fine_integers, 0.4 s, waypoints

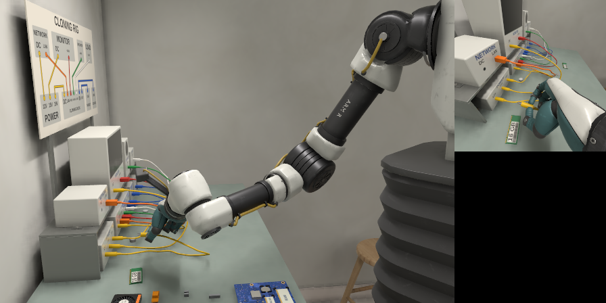R 353 -591 84, 35 -38 -86, -68 -73 4, 0, tips 18 35 106, 19 55 108, 6 45 63, -10 42 56, -21 41 51. Base. Camera 768 135 470, -66 -72 -21, -73 68 0
35311,-59074,8363,26280,-10206,7072,37,1783,3481,10601,1900,5536,10786,640,4499,6338,-976,4228,5611,-2144,4147,5145,0,0,0

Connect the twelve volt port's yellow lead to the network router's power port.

36908,-63968,13363,26977,-8672,6628,0,1842,3835,10466,1966,5136,10577,641,4498,6353,-992,4166,5643,-2100,4146,5179,11,3,2
